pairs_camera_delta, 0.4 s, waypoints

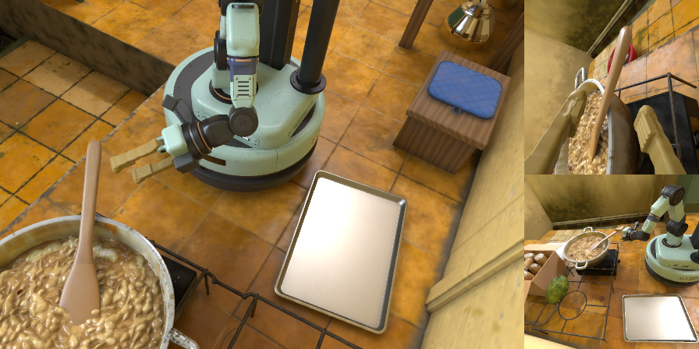R -238 -10 712, -92 39 10, 23 28 93, 55. Camera 924, 8 -56 -82

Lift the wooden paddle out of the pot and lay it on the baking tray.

position x=-34 y=+11 z=+8 rotation rx=+0.4 ry=-11.2 rz=+2.0
